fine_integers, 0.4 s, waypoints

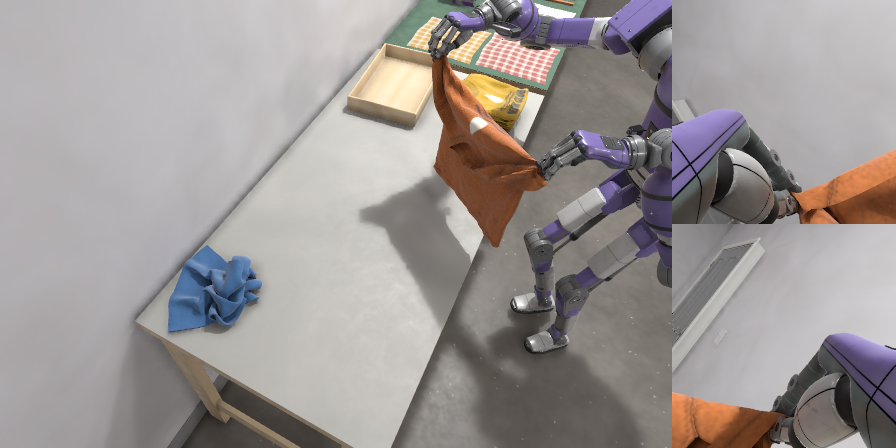R 584 -228 422, 66 24 -71, 66 24 71, 0, tips 14 41 124, 22 51 126, 5 51 125, -12 47 122. L 485 202 421, 69 -12 -71, -70 12 -70, 0, tips 14 -44 123, 23 -54 127, 5 -44 123, -13 -47 122. Base. Camera 1002 819 1091, -9 -62 -78, -99 15 0
58397,-22797,42195,14638,20951,8687,0,1434,4120,12428,2181,5081,12583,548,5093,12529,-1233,4731,12186,48486,20163,42094,-16243,19316,-7957,0,1418,-4435,12349,2266,-5435,12686,492,-4425,12274,-1279,-4702,12199,0,0,0

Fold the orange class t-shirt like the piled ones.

58346,-22836,42217,14629,20954,8701,0,2134,8521,9628,1793,2287,11007,513,3749,11767,-1232,4801,12184,48459,20142,42133,-16247,19311,-7949,2,2123,-8469,9711,1776,-2143,10958,498,-3608,11782,-1277,-4784,12196,-1357,-5174,430
